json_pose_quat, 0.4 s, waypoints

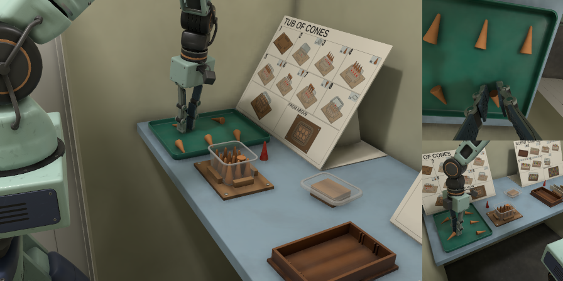R 398 375 28, -8 15 -99, -89 -46 0, 19. Camera 128 -667 476, 28 86 -42, 95 -31 0
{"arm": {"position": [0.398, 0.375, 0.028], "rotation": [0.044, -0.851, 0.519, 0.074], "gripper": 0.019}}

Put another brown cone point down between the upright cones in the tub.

{"arm": {"position": [0.402, 0.348, 0.068], "rotation": [-0.005, -0.848, 0.530, -0.004], "gripper": 0.017}}
